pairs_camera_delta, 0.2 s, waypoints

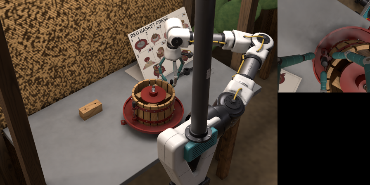R 158 -55 1935, 2 75 66, -77 43 -47, 47, tips 0 -30 200, 26 14 199, -26 15 199. Base. Camera 1422, -1 -75 -66

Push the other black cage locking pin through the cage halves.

position x=+2 y=-18 z=-12 rotation rx=-0.1 ry=+0.7 rz=+0.7 grip=+3 thumb thumb_x=+0 thumb_y=+0 thumb_z=+0 index index_x=+2 index_y=+3 index_z=+1 middle middle_x=-1 middle_y=+1 middle_z=+0 | base forward=+0 left=+0 turn_left=+0.0
